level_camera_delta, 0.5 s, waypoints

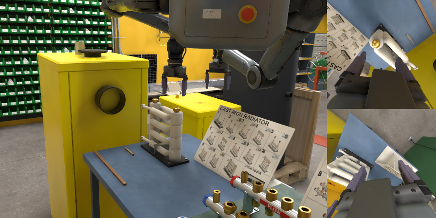R 279 261 1448, 0 100 0, 98 0 -18, 94. L 56 269 1321, 0 100 0, -91 0 42, 86. Base. Camera 608, 1 26 97, 100 -3 0

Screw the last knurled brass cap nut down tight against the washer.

R500500500 L482444522499500500508 B500500500
